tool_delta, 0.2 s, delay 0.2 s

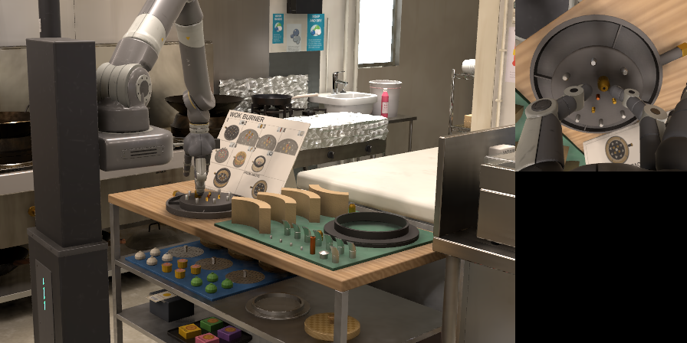R -180 557 2363, -1 100 3, -17 -3 98, 26, tips 0 -26 175, 30 125 157, 0 23 178, -30 123 158. Camera 632, 0 21 98, 100 -1 0

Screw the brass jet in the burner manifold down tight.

R500500504497503433493t500505500i500499501m500497500r500502499
